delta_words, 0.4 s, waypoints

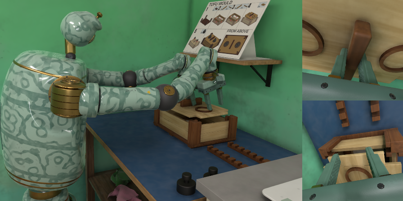R 277 297 1191, 26 96 13, -85 29 -43, 50. L 206 335 1378, 30 94 16, -49 1 87, 22. Base. Camera 1307, 1 23 97, 100 -2 0

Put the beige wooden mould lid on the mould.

R left 1 L right 8 up 2 near 9 cw 2 close 22 B500500500
